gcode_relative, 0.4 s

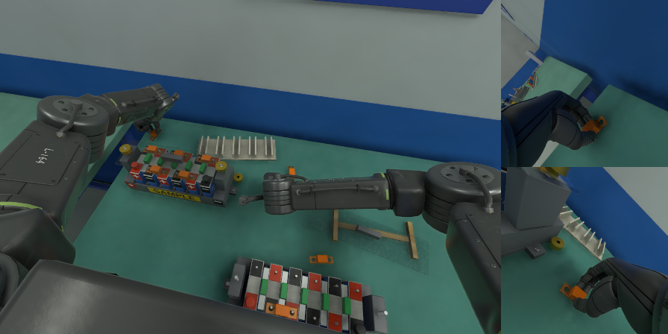R 447 32 870, -1 0 -100, 99 15 -1, 13, tips 12 26 104, 20 52 106, 5 53 105, -8 34 52, -17 33 48. L 615 477 870, 0 0 -100, -19 -98 0, 14, tips 13 -26 105, 20 -53 105, 5 -52 106, -8 -34 53, -18 -33 49. Base. Head 12 55. Camera 126 17 1468, 56 12 -82, 21 -98 0

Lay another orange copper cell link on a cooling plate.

T1 G91 G1 X-0.7 Y-0.4 Z8.1 A0.0 B0.0 C0.0 S0.5
T1 M100 (index) -0.3 -0.9 -0.5
T1 M100 (middle) -0.8 -1.1 -1.3
T1 M100 (ring) 0.2 0.2 -2.7
T1 M100 (little) -0.3 0.0 -2.3
T2 G91 G1 X0.0 Y0.0 Z0.0 A0.0 B0.0 C0.0 S0.5
T2 M100 (thumb) 0.0 -1.0 -0.6
T2 M100 (index) -0.2 1.2 -0.3
T2 M100 (middle) 0.4 1.4 -0.2
T2 M100 (ring) 0.1 -0.2 -1.4
T2 M100 (little) 0.0 0.0 -2.2
